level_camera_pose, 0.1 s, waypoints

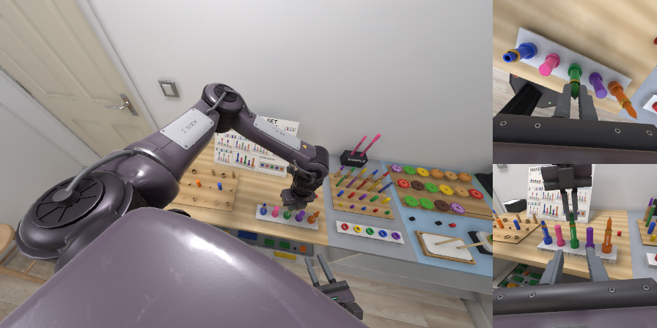R 222 626 75, -17 22 96, 99 0 17, 33. L 183 637 264, 0 100 -1, 99 0 16, 11. Base. Head 34 53. Camera 769, 0 80 60, 100 0 0
R556657269483522596599500517033 L546659316500600499599500516011 B500500500 E500500

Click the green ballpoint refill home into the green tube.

R556657269484522596599500516033 L546662316501600499599500516000 E498500
